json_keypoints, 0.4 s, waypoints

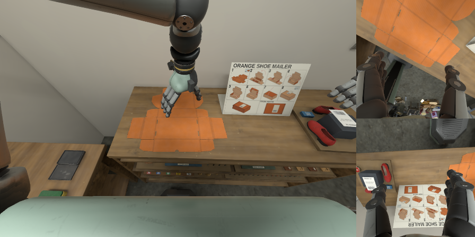R 378 -538 361, 0 0 -100, 0 100 0, 126, tips 0 -75 145, 23 74 147, 0 74 147, -23 74 147. L 458 -19 258, 2 0 -100, 45 -89 1, 126, tips 0 76 145, 23 -74 147, 0 -74 147, -23 -74 147. Base. Head 0 53. Camera 129 -1 595, 60 0 -80, 0 -100 0
{"right": {"points": [378.7, -538.4, 480.7, 378.4, -611.2, 360.6, 378.4, -465.1, 360.9], "thumb": [0.0, -75.3, 145.1], "index": [23.0, 73.6, 146.7], "middle": [0.0, 73.6, 146.7], "ring": [-23.0, 73.6, 146.7]}, "left": {"points": [455.2, -18.7, 378.2, 490.5, -83.9, 258.9, 425.3, 46.8, 257.6], "thumb": [0.0, 75.7, 144.9], "index": [23.0, -74.0, 146.6], "middle": [0.0, -74.0, 146.6], "ring": [-23.0, -74.0, 146.6]}, "base": [0.0, 0.0, 0.000], "head": [0.001, 0.921]}

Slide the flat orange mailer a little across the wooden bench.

{"right": {"points": [378.3, -539.8, 480.3, 378.1, -612.4, 360.0, 378.1, -466.3, 360.5]}, "left": {"points": [426.9, 16.3, 304.3, 491.0, -25.4, 186.5, 372.4, 59.7, 182.3]}}
